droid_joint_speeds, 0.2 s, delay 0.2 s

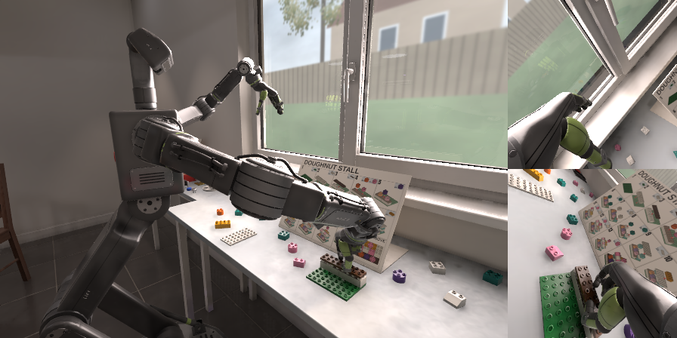R joints 68 63 -91 75 124 -49 -72, 491 -353 796, 0 0 -100, 44 90 0, 15, tips 17 26 107, 17 67 108, 6 45 63, -10 43 56, -22 42 51. L joints 106 43 -65 88 74 -99 40, 541 234 1217, 0 0 -100, -100 0 0, 96, tips 15 12 123, 21 -106 124, 4 -106 125, -13 -107 122, -28 -104 102. Torso joints 407. Base. Camera 31 -883 1234, 35 91 -22, 93 -36 -3

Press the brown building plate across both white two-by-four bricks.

[-0.01, -0.01, 0.00, 0.01, -0.01, 0.02, 0.02, 1.00, 0.000, 0.000, 0.000, 0.000, 0.000, 0.000, 0.000, 0.000, 0.000, 0.000, 0.000, 0.000, 0.000, 0.000, 0.000, 0.00, 0.00, 0.00, -0.01, 0.00, 0.00, 0.00, 0.00, 0.000, 0.000, 0.000, 0.000, 0.000, 0.000, 0.000, 0.000, 0.000, 0.000, 0.000, 0.000, 0.000, 0.000, 0.000, 0.000, 0.000, 0.000, 0.00]
